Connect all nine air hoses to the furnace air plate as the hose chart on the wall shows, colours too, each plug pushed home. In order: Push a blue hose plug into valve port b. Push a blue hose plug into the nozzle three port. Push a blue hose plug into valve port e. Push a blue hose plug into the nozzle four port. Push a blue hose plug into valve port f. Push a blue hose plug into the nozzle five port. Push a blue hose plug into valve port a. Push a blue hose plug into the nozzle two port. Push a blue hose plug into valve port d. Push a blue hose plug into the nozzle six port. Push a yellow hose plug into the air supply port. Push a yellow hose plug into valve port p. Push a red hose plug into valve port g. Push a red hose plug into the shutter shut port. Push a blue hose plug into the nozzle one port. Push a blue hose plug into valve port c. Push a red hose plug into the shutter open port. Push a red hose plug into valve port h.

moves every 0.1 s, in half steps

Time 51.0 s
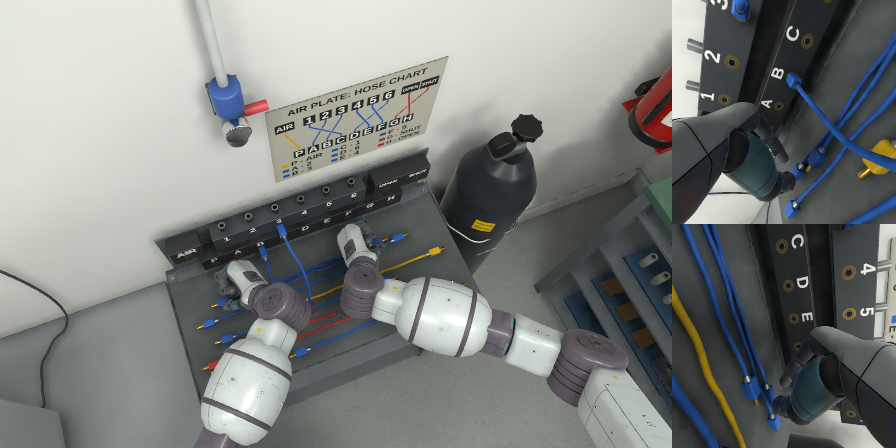C567 R529816375555571543443495582007t522539653i524578654m509554593e622762291 L443817339444581483536505407006t522461653i523423655m509446593e445761215

R497506503492512514500 L501512498500502500500
R497510503493510512500 L501516498
R497514501 L500514500
R498508506 L500510500
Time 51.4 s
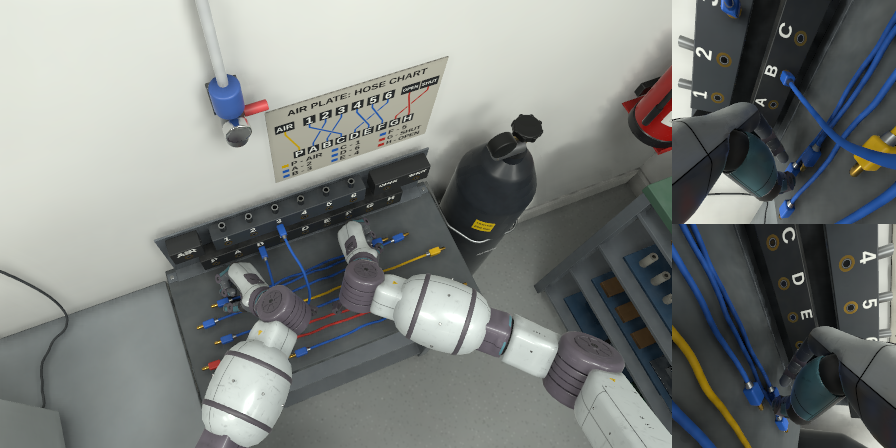C567 R529819376553577537448495585007t522539653i524578654m509554593e620763290 L443820338443581483535505406006t522461653i523423655m509446593e446761214

R496504509 L500504500
R495498513
R495500513
R495500513 L500502500
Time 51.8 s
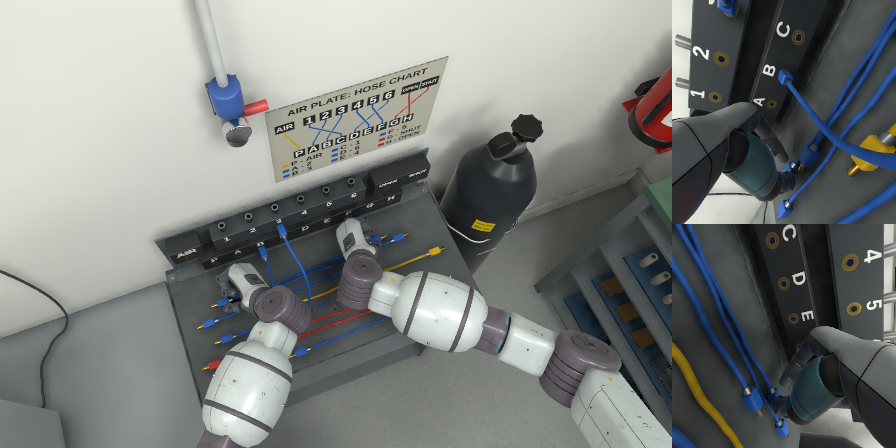C567 R528819378553577537448495585007t522539654i524578654m509554593e618762290 L443820338443581483535505406006t522461653i523423655m509446593e446761214

R495500513
R495500513 L500502500
R496500511
R496502505 L500502500
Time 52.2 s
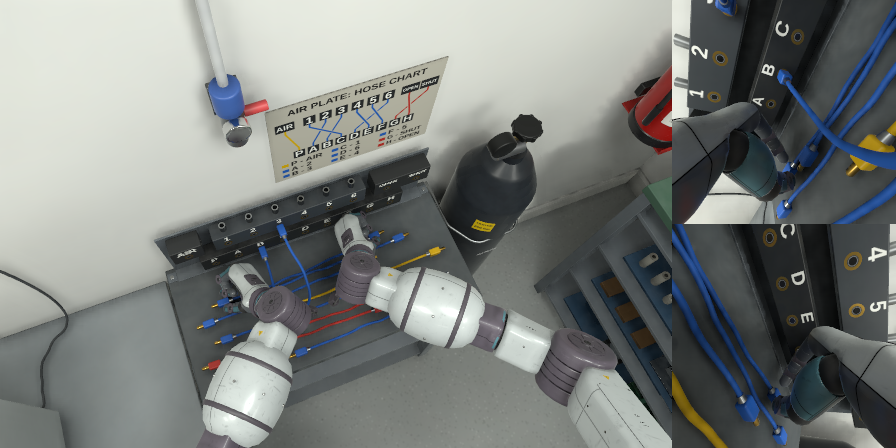C567 R527819380553576537448495585007t522539654i524578654m509554593e616762291 L443821338443581483535505406006t522461653i523423655m509446593e446762214

R499504497 L500502500
R502506494t499499500 L500504500
R504508495 L500504500
R501508496 L500506500
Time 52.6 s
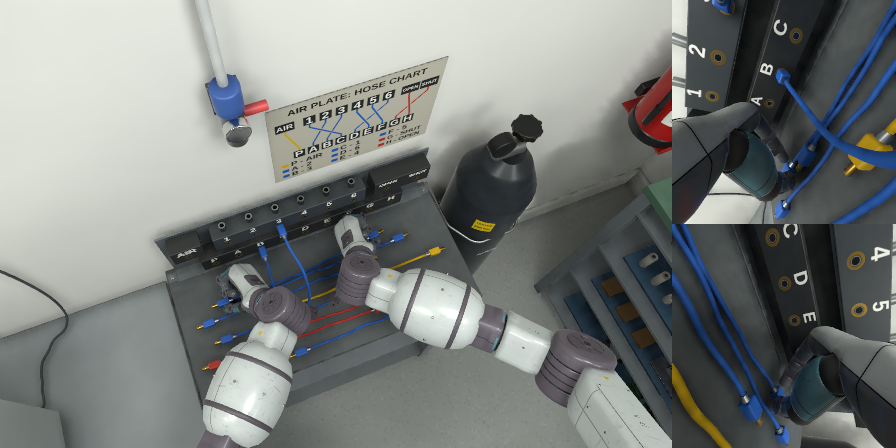C567 R527820380553577537448495585007t521538654i524578654m509554593e616762290 L443821338443581483535505406006t522461653i523423655m509446593e446762214

R501508498 L500506500
R500506500 L500506500
hold
Rt500501500
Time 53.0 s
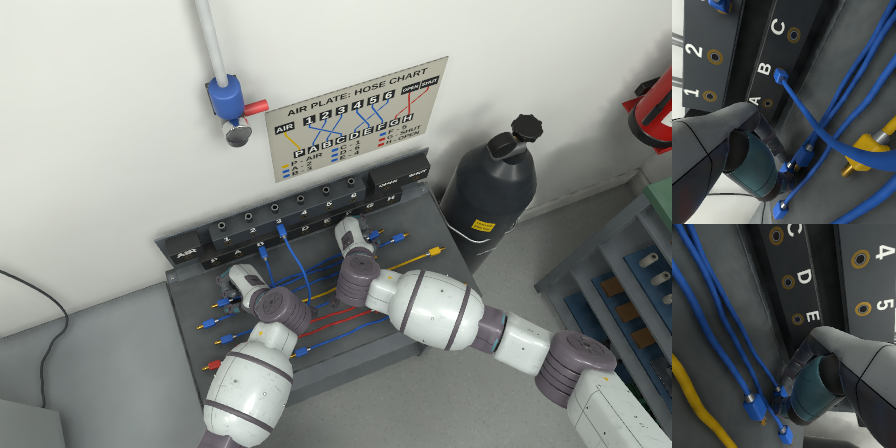C567 R527821380553577537448495585008t521538654i524578654m509554593e616763290 L443822338443581483535505406006t521461653i523423655m509446593e447762214

Rt501501500 Lt500501500
Rt501503500 Lt500499500i500501500
Rt500506500i500497501 Lt500496500i500504500
hold
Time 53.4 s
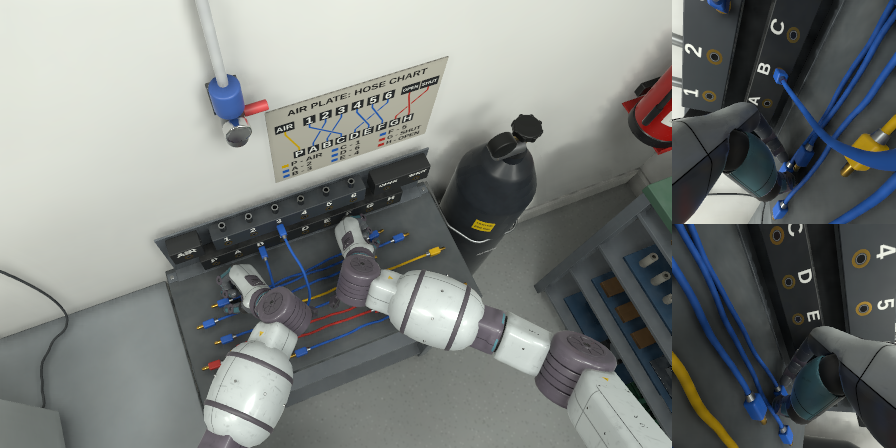C567 R527821380553577537448495585005t521541654i524577655m509554593e616763290 L443822338443581483535505406005t521460653i524424655m509446593e447762214

Rt500506500i500496500 Lt501496500i501505500
Rt501506498i501493498 Lt502494498i501506498m500500499
Rt502520493i503479493m500500497 Lt503480493i504520492m500500497
Rt504533485i506467485m500499496 Lt504474490i505525489m500501496
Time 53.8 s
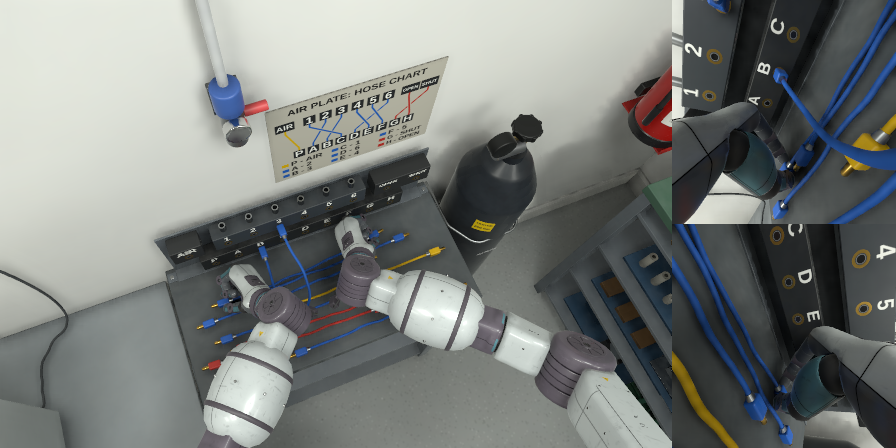C567 R527821380553577537448495585000t521544653i524575655m509554592e616763290 L443822338443581483535505406001t521458653i524427655m509446592e447762214

Rt505537483i507464483 Lt503481493i503518493m500500496
Rt505537483i507463482m500500496 Lt503480493i502519493m500500496
Rm500500496 Lt504477492i501522491m500500496
R500498500m500500496 L500500500t505473490i503526489m500500496
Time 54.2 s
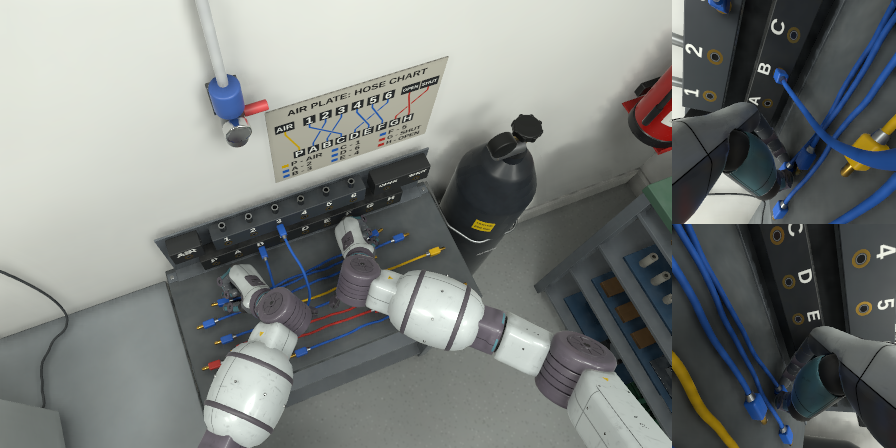C567 R527821380553577537448495585000t520545653i525574655m509554587e616763290 L443822338443581484535505406000t520457652i525427654m509446587e447762214

R501488498m500500496 L501490498t506474491i504525490m500500496
R501478496 L501478496t505481494i503518494m500500496
R501472496t507536484m500500496 L501472496t505485495i502515495m500500496
R501476496e507492509 L501476496m500500496
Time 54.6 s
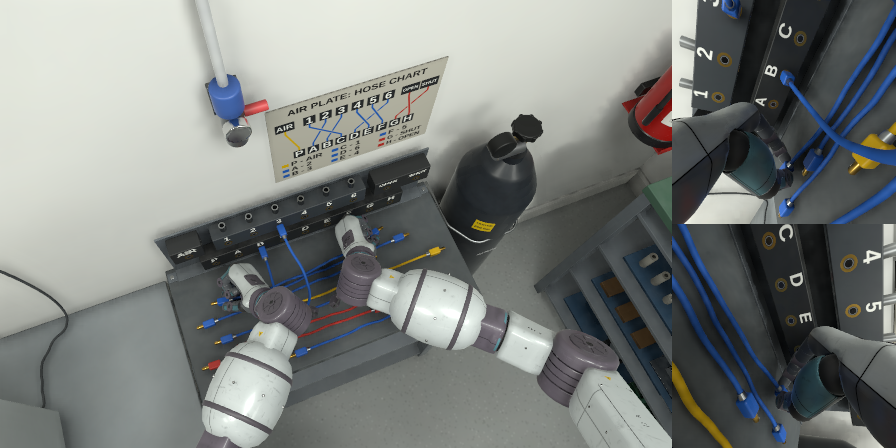C567 R527818379552577537448494585000t519546653i525574655m509554583e618762290 L443819338443581484535505406000t520456652i525426655m509446582e446761214

R501486498t508536484m500501497 L501484498m500499497
hold
hold
Rm500501498
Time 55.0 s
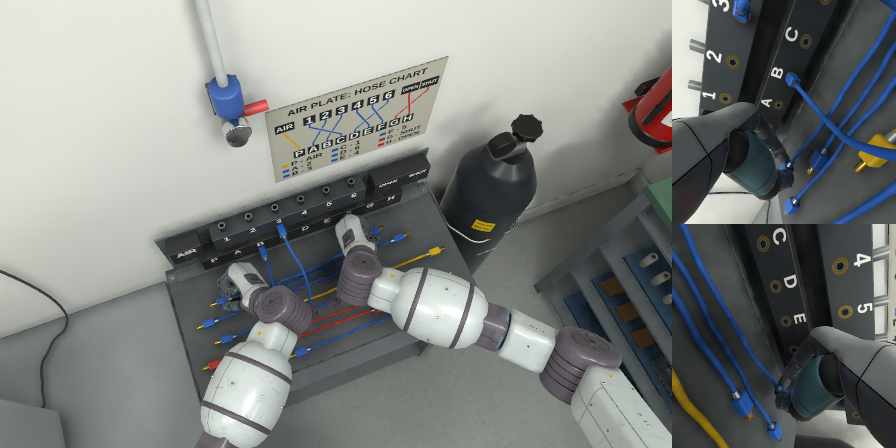C567 R527816379553577537448495585000t519546653i525574655m509555580e618761291 L443817337443581483535505406001t521457652i524427655m509445579e445761214

hold
R501500496 L501500498
R504500489 L504500491
R509498478t509536483 L508500480
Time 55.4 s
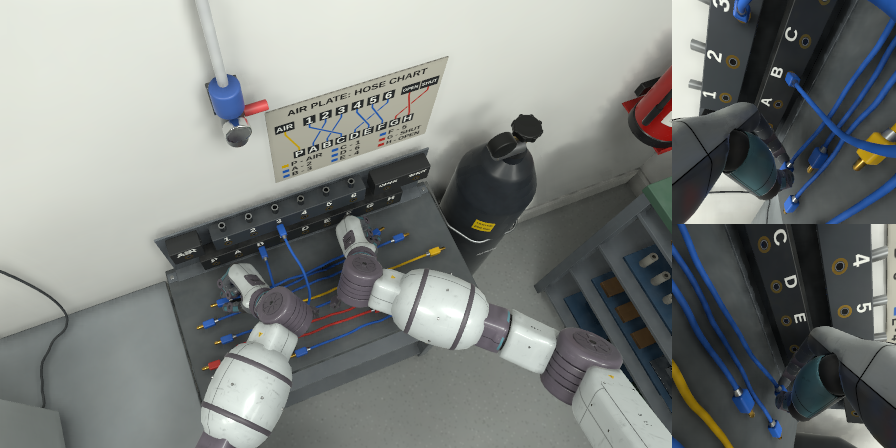C567 R528816377553577537448495585000t519546653i525574655m509556578e619762291 L444817336443581483535505406001t521457652i524427655m509445579e445761213

R517496457 L514496465e486500475
R525494439 L520494450
R531494422 L523494436t504483495i503518494m500499500
R535494413e553516474 L530494426t504479493i503521492
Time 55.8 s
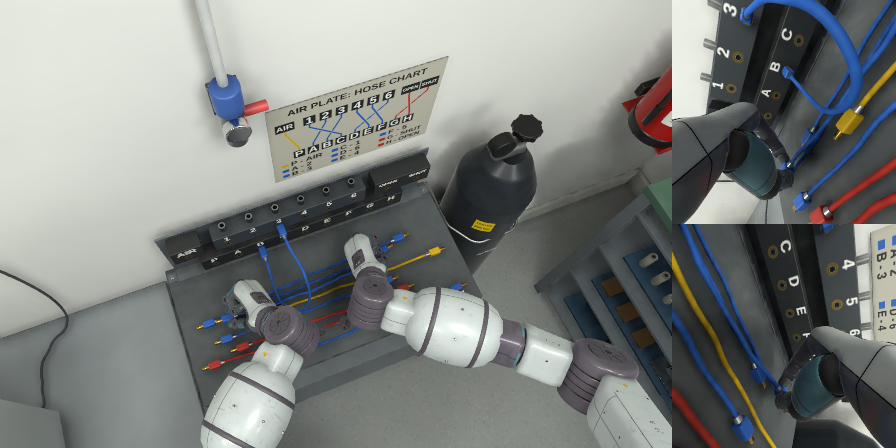C567 R533815364552577537448494585000t520546653i525574655m509556578e627765287 L448816325443581484535505406001t521457653i525427655m509445579e442762206

R535494406e553514474 L530492424t505475491i504525490
R537490407e550514473 L531490424t505471489i504528488
R535484413499500497500e548510472 L530484426497500501500t506468487i506531486
R530472419499496497500t509535484e547504480 L529472432497504501500t506465485i504535483
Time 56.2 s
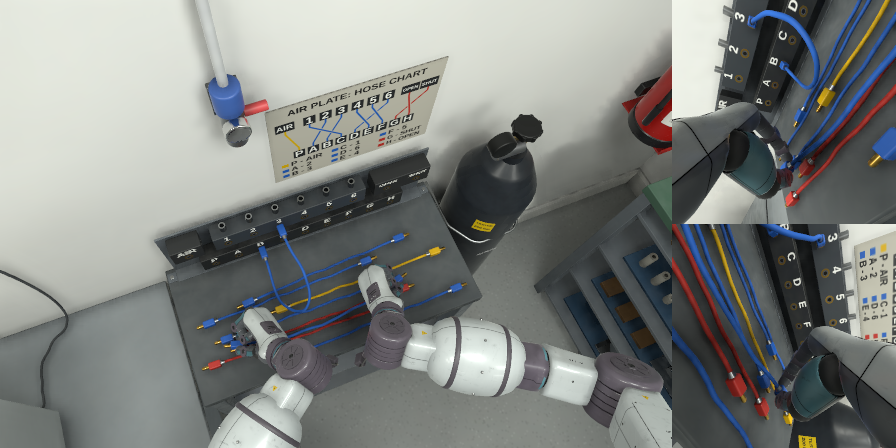C567 R541811345552577538447494584000t520546653i525574655m509556578e639767281 L455812309443581485534506406000t519455652i528427655m509444579e438764194

R523456432499490497500e545494490 L527454444498508499500t508466485i501535482
R517448442499484497500e546488499 L525448454498510499500t510466485i505534483
R506436464501476498500e543476511 L519436473497514501500
R499436480499472497500e542468519 L519436490497520501500
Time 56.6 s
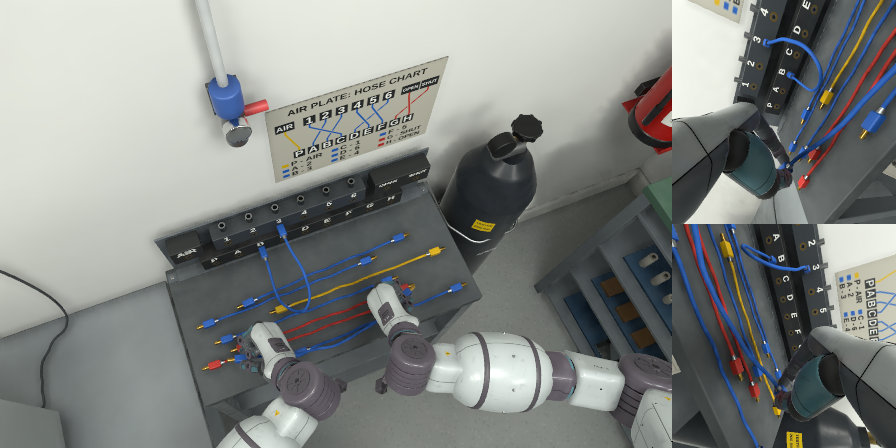C567 R543800335546576546435494576000t520546653i525574655m509556578e649765280 L460801301442581490524505403000t518456652i524428654m509444579e433760187

R493440497498466499500 L514440508498524499500
R486448507498464499500 L512448520498524499500
R484452513498462499500 L510454523498524499500e475468509
R483454515500462500500t510536483 L511454526500526500500t511465484e473466509
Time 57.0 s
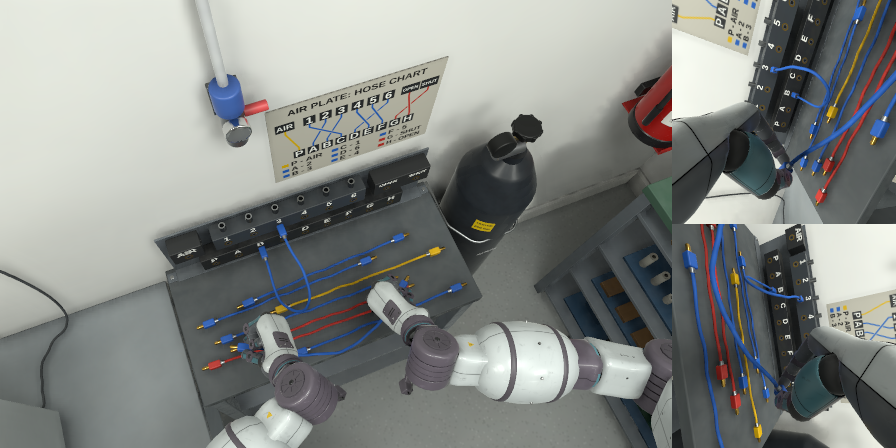C567 R540789336534576556417495556000t521546653i525574655m509556578e657757285 L462790306441580500506505400000t518456652i524428654m509444579e428754188

R482454519499460502500 L509454527500528500500
R478464517497460501500 L510460530501528498500
R474472522499460502500 L513464538501526498500
R469486524499460502500 L514472545500526500500
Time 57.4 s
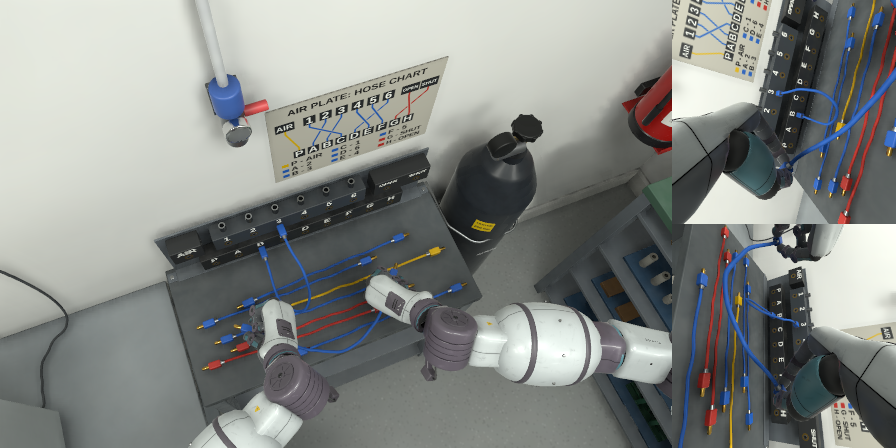C567 R535782340517576563405495531000t522545653i525574655m509556578e664747290 L465782313442580511487505401000t519456652i524427654m509444579e423748190

R461504527499460502500 L518482552500526500500
R455518532500460500500e501464529 L520486558501528498500
R451526532499460502500 L520492562501528498500
R447526535499458502500 L520492562501528498500
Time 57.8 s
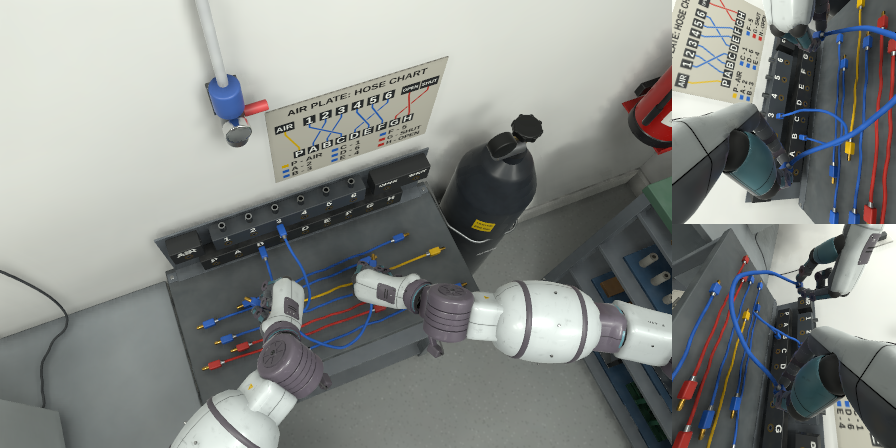C567 R524786346499576565400496504000t523545653i525574655m509556578e664740295 L469779326445580522468504405000t519456652i524427654m509444579e423746197

R449530536499460502500 L520494562501526498500
R450532538499464502500 L520494558501524498500t512465484
R455540542499470502500 L517496548501520498500
R458544550499476502500 L512496535501516498500
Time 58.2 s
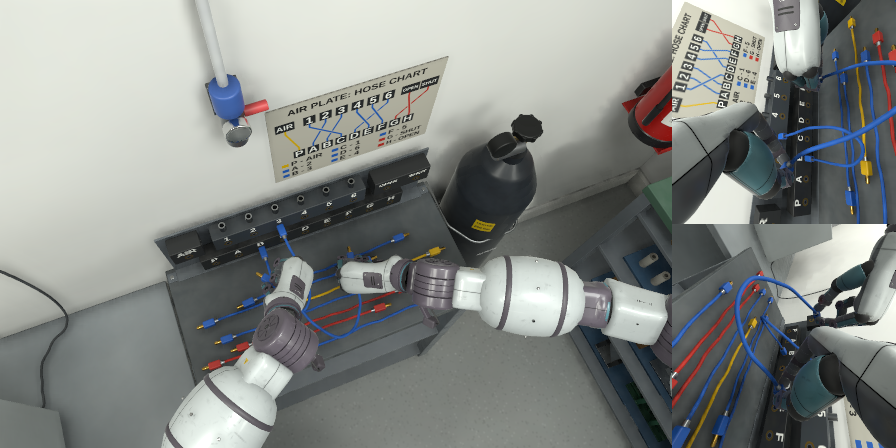C567 R514794354484575564402496480000t523545653i525574655m509556578e659734302 L473778337449581531453504412000t522456653i524427654m509444579e424743204

R466550558499484502500 L504498521501510498500
R470550559 L503498510
R478548556 L501500503500502500500t506470488i505528488m500500499
R481542548 Lt505477491i504522491m500499498
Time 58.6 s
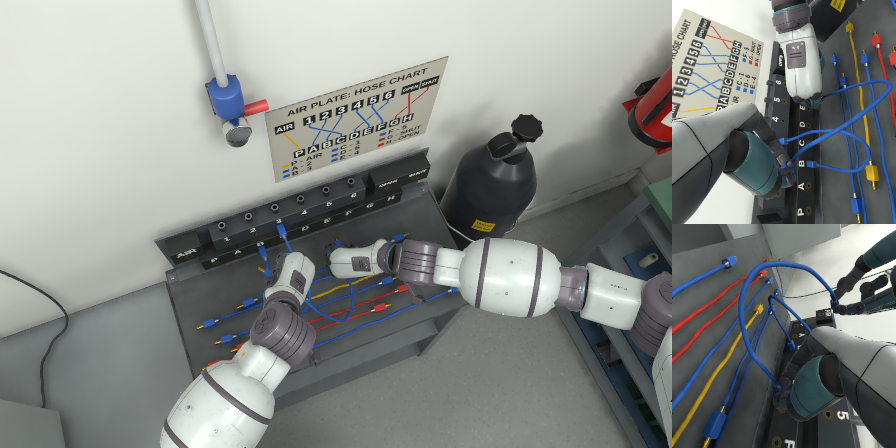C567 R508805365480576562403495475000t523545653i525574655m509556578e649732307 L474778339451581532450504413001t523457653i525427655m509444578e424742206

R484530541 Lt504484494i502515494
R488522530 Lt504485495m500500499
R493514519 L500500500t504484495i502515495m500501501
R496508511
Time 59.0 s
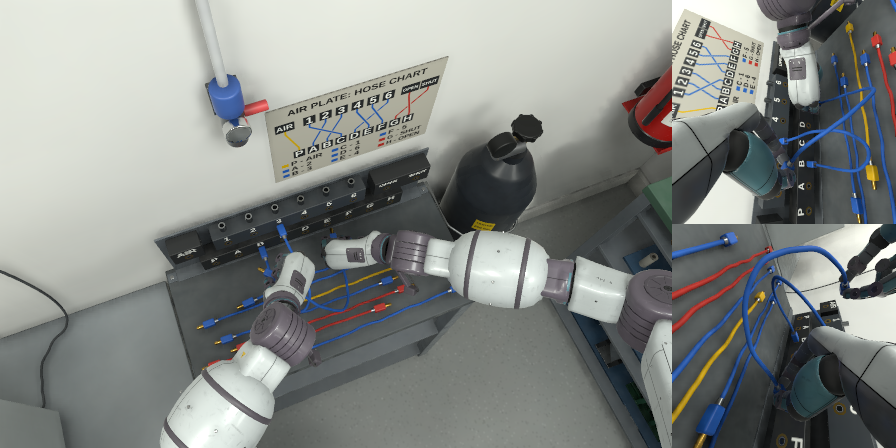C567 R506809371480576562403495475000t523545653i525574655m509556578e643732309 L474778339451581532450504413002t523457653i524427654m509444578e424742206

R498504506
Rt507535484
hold
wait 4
Lt502484495
